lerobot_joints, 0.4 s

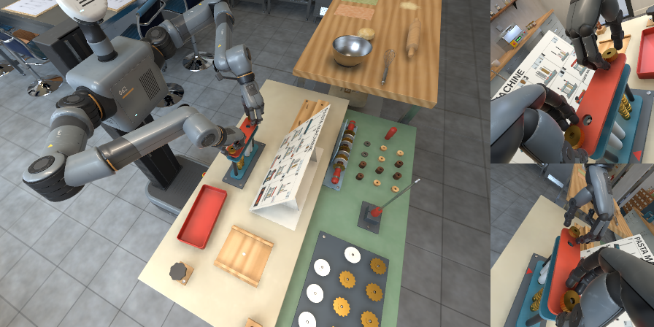R joints 86 69 -75 115 107 -51 -10, 541 -52 214, 0 -1 -100, 32 95 -1, 36, tips 17 20 124, 26 73 125, 6 73 125, -13 40 66. L joints 84 81 -78 128 79 -50 36, 542 114 214, -1 0 -100, -80 60 1, 36, tips 17 -21 123, 26 -73 125, 6 -73 124, -13 -40 67. Torso joints 609. Base. Camera 816 -445 857, -27 46 -85, 90 43 -5
{"right_j1.pos": 86.3, "right_j2.pos": 69.0, "right_j3.pos": -74.6, "right_j4.pos": 114.7, "right_j5.pos": 106.8, "right_j6.pos": -51.1, "right_j7.pos": -10.3, "right_grip.pos": 38, "right_thumb_x.pos": 17.0, "right_thumb_y.pos": 20.3, "right_thumb_z.pos": 123.8, "right_index_x.pos": 25.9, "right_index_y.pos": 73.0, "right_index_z.pos": 124.7, "right_middle_x.pos": 5.6, "right_middle_y.pos": 73.5, "right_middle_z.pos": 124.6, "right_ring_x.pos": -13.1, "right_ring_y.pos": 40.1, "right_ring_z.pos": 66.4, "left_j1.pos": 83.8, "left_j2.pos": 81.3, "left_j3.pos": -77.7, "left_j4.pos": 128.2, "left_j5.pos": 79.2, "left_j6.pos": -49.8, "left_j7.pos": 35.6, "left_grip.pos": 37, "left_thumb_x.pos": 16.6, "left_thumb_y.pos": -20.5, "left_thumb_z.pos": 123.2, "left_index_x.pos": 25.9, "left_index_y.pos": -73.2, "left_index_z.pos": 125.0, "left_middle_x.pos": 5.6, "left_middle_y.pos": -72.6, "left_middle_z.pos": 124.1, "left_ring_x.pos": -13.1, "left_ring_y.pos": -40.4, "left_ring_z.pos": 66.6, "t1.pos": 608.8, "forward.pos": 0.0, "left.pos": 0.0, "turn_left.pos": 0.0}

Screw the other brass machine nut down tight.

{"right_j1.pos": 81.4, "right_j2.pos": 52.9, "right_j3.pos": -62.8, "right_j4.pos": 89.9, "right_j5.pos": 126.7, "right_j6.pos": -82.2, "right_j7.pos": -64.2, "right_grip.pos": 30, "right_thumb_x.pos": 17.0, "right_thumb_y.pos": 26.3, "right_thumb_z.pos": 123.8, "right_index_x.pos": 25.9, "right_index_y.pos": 68.0, "right_index_z.pos": 124.7, "right_middle_x.pos": 5.6, "right_middle_y.pos": 68.5, "right_middle_z.pos": 124.6, "right_ring_x.pos": -13.2, "right_ring_y.pos": 40.1, "right_ring_z.pos": 66.5, "left_j1.pos": 87.0, "left_j2.pos": 71.8, "left_j3.pos": -80.9, "left_j4.pos": 130.8, "left_j5.pos": 59.9, "left_j6.pos": -78.4, "left_j7.pos": 92.0, "left_grip.pos": 31, "left_thumb_x.pos": 16.7, "left_thumb_y.pos": -24.5, "left_thumb_z.pos": 124.2, "left_index_x.pos": 24.9, "left_index_y.pos": -67.2, "left_index_z.pos": 125.0, "left_middle_x.pos": 5.6, "left_middle_y.pos": -68.6, "left_middle_z.pos": 125.1, "left_ring_x.pos": -13.3, "left_ring_y.pos": -40.7, "left_ring_z.pos": 65.8, "t1.pos": 609.2, "forward.pos": 0.0, "left.pos": 0.0, "turn_left.pos": 0.0}
